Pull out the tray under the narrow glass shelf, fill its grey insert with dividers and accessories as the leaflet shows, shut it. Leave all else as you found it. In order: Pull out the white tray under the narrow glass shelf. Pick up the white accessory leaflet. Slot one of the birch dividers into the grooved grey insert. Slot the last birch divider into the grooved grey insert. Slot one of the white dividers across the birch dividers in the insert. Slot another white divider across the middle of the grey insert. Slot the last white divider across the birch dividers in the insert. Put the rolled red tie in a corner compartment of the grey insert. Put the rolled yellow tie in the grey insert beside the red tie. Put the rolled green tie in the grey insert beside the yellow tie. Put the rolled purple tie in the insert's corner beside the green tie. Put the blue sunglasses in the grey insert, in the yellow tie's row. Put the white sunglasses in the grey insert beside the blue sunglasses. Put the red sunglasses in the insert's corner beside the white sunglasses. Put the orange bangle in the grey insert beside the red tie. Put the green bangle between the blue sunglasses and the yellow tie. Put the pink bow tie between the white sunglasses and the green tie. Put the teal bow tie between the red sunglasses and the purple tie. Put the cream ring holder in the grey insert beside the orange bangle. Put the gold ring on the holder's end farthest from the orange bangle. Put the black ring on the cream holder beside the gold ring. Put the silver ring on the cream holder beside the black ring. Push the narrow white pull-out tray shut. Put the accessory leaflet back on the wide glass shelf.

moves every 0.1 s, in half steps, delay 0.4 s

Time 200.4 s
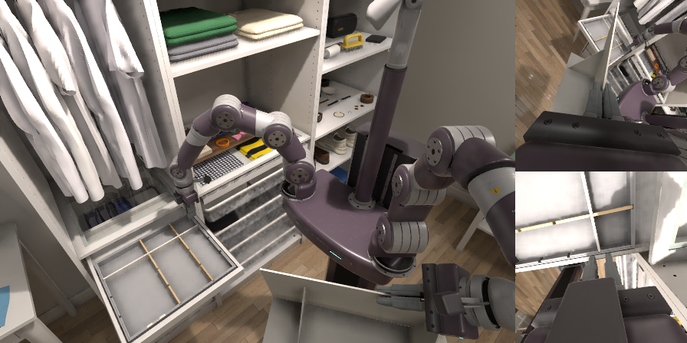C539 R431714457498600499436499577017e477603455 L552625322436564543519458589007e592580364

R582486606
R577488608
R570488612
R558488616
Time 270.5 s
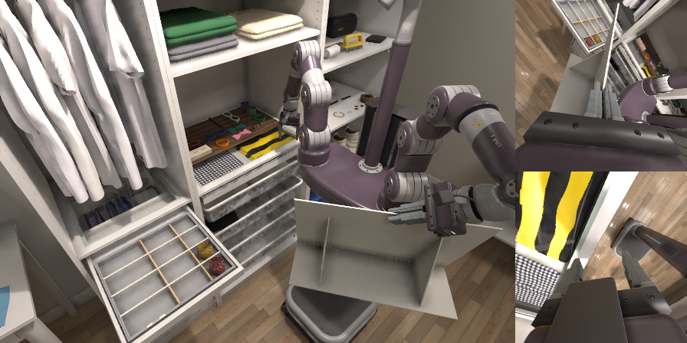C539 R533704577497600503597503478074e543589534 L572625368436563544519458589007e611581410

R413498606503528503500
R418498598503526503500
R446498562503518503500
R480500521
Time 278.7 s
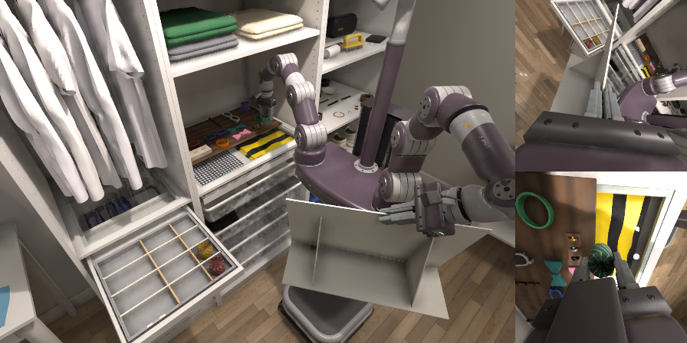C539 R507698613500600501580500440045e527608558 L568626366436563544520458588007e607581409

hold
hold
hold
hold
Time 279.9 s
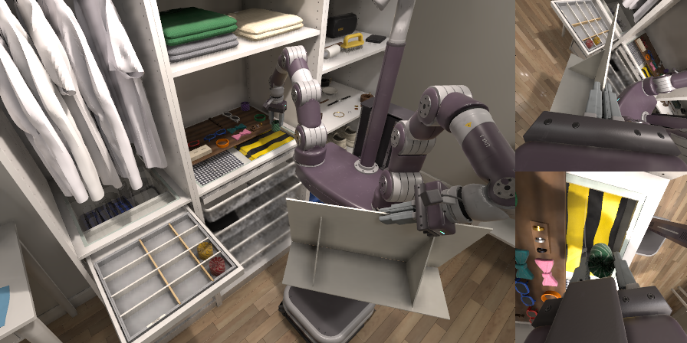C539 R521699597499600501590501456045e534598548 L568625368436563544519458589007e607581409

R473508368497460499500
R446510375498462501500
R424510386498464501500
R413510396496466501500 L500498500
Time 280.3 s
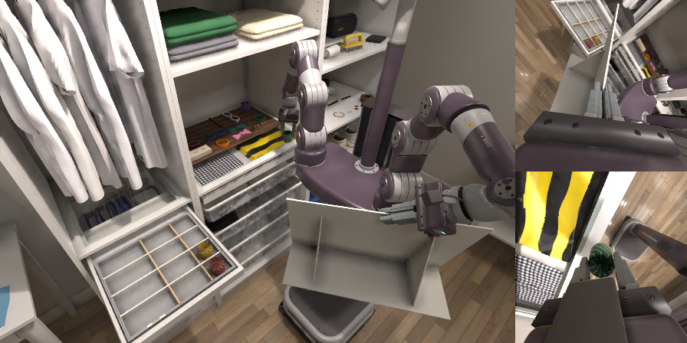C539 R533701571499600501598502481045e541588532 L568625368436564544520458589007e607581409

R406510401497466503500
R404510401497468503500
R403510399495468504500
R403510399495468504500
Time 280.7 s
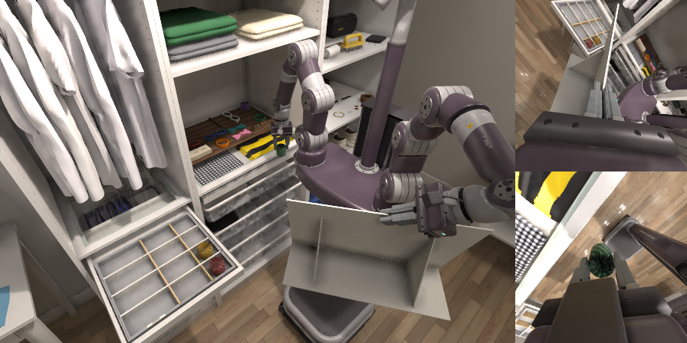C539 R520703545500600502600500509045e538585518 L568625367436563544520458589007e607581409

R403510399497468503500
R401510400497468503500
R403510399495468504500
R403510399495468504500
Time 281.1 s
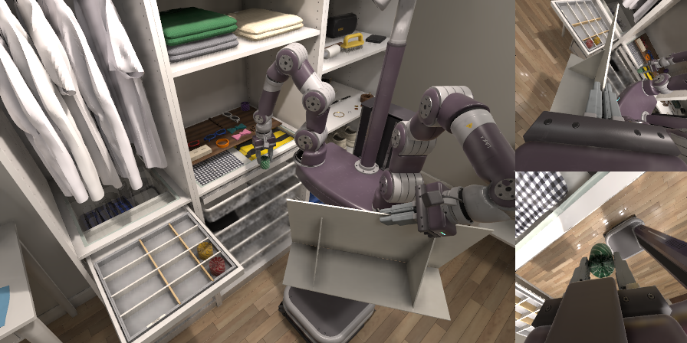C539 R500705525500600501595500532045e528585511 L568625368436563544520458589007e607581409

R403510399497468503500
R403512399497466503500
R405510399497466503500
R405510399497466503500
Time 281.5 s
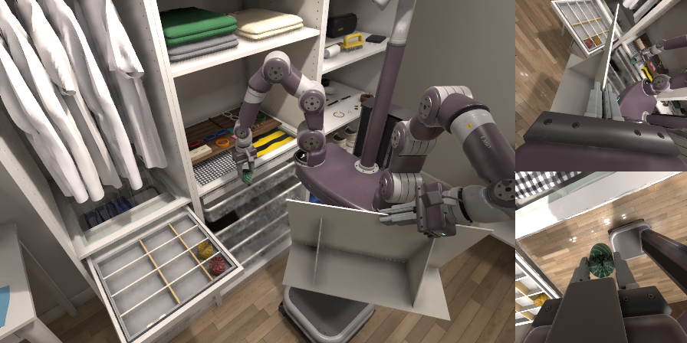C539 R479708503499600501585501553045e515589502 L567625367436564544520458589007e607581409

R408510396499466503500
R411510393499466503500
R416508389497468503500
R424508386497470503500
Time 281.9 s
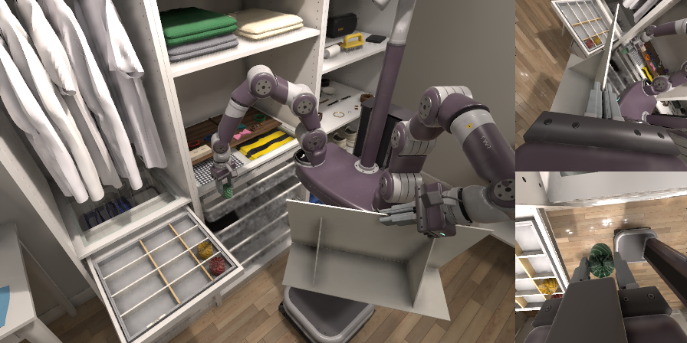C539 R456711479498600500567501574045e499599488 L567625367437564544519458589007e607581409

R435508389499472503500
R446510400499472503500
R465518434497482503500
R484522470
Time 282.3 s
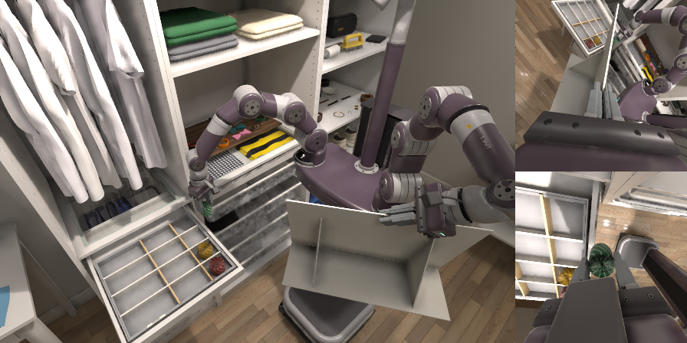C539 R440713459498600499550501587045e491608479 L567625367437564544519458589007e607581409

R495514491499498503500
hold
hold
R502498499
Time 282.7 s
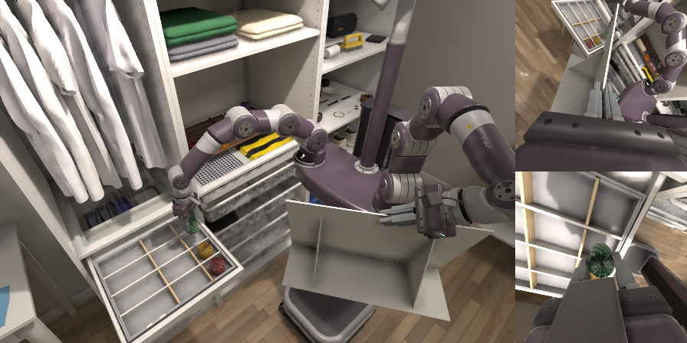C539 R429717441497600499536502593045e484622468 L567625367437564544520458589007e607581409

hold
hold
hold
hold
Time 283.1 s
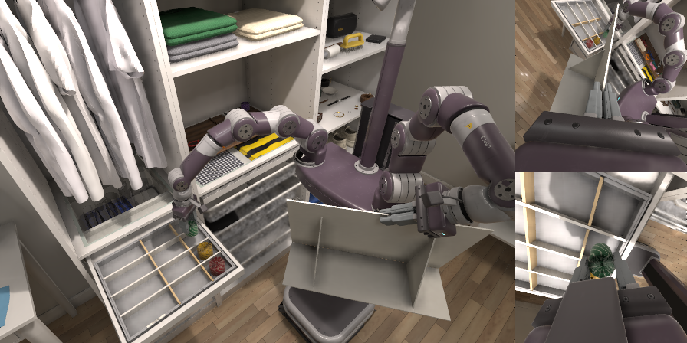C539 R429717441497600499535502594045e484623467 L568625367437564544520458589007e607581409

R501498504
R502498506
hold
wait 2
R504518501501500497500
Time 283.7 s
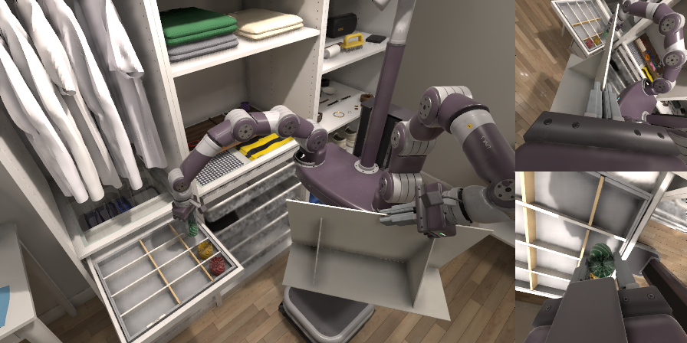C539 R429717441497600499535502594045e484623467 L567625367437564544520458589007e607581409

R506538498504500494500
R504544499503500495500
R502538499
R501534502
